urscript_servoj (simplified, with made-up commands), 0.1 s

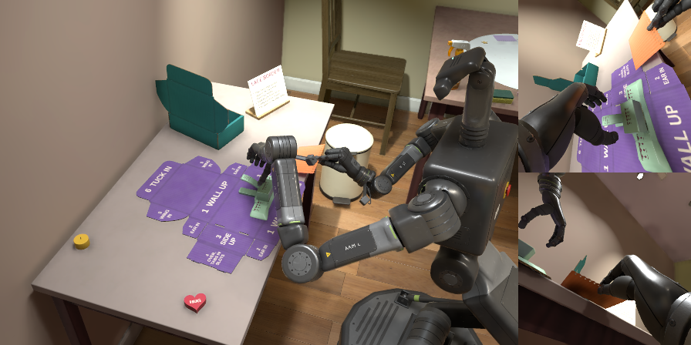R joints 46 41 -87 113 -83 -74 114, 492 -83 833, 96 21 -18, 18 3 98, 0, tips 15 42 126, 16 54 126, 6 45 63, -10 43 56, -22 42 51. L joints 62 33 -33 106 55 -83 -17, 576 154 900, 31 12 -94, -55 83 -8, 65, tips 15 -6 124, 21 -86 125, 4 -87 125, -13 -89 122, -28 -86 109. Torso joints 187. Base. Camera -39 1136 1861, 41 -65 -64, -84 -55 2
right: servoj([0.7945, 0.7159, -1.5255, 1.9695, -1.4542, -1.3000, 1.9877])
right: rq_move(255)
right: set_thumb([0.015, 0.042, 0.126])
right: set_index([0.016, 0.054, 0.126])
right: set_middle([0.006, 0.045, 0.063])
right: set_ring([-0.010, 0.043, 0.056])
right: set_little([-0.022, 0.042, 0.051])
left: servoj([1.0825, 0.5804, -0.5699, 1.8442, 0.9545, -1.4543, -0.3047])
left: rq_move(81)
left: set_thumb([0.015, -0.006, 0.124])
left: set_index([0.021, -0.086, 0.125])
left: set_middle([0.004, -0.087, 0.125])
left: set_ring([-0.013, -0.089, 0.122])
left: set_little([-0.028, -0.086, 0.109])
set_torso([0.187])
set_base([0.000, 0.000, 0.0000])

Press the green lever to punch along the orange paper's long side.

right: servoj([0.8255, 0.7117, -1.4875, 2.0274, -1.3485, -1.2479, 1.9589])
right: set_thumb([0.016, 0.057, 0.122])
right: set_index([0.018, 0.042, 0.122])
right: set_middle([0.006, 0.045, 0.064])
right: set_ring([-0.011, 0.044, 0.055])
left: servoj([1.0815, 0.5520, -0.5673, 1.8265, 0.8588, -1.4720, -0.1422])
left: rq_move(103)
left: set_thumb([0.015, -0.010, 0.124])
left: set_index([0.021, -0.081, 0.125])
left: set_middle([0.004, -0.082, 0.125])
left: set_ring([-0.013, -0.085, 0.122])
left: set_little([-0.028, -0.081, 0.109])
